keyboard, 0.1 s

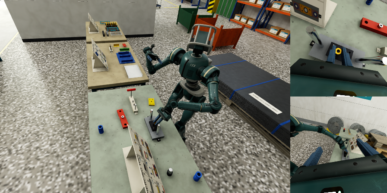R 138 629 1218, 39 7 -92, -83 -41 -38, 110. L 142 939 788, -60 73 -32, -47 0 88, 18. Base. Camera 1024, 4 65 76, 100 -6 0

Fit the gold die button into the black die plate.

L> a1 f2 w1 x18
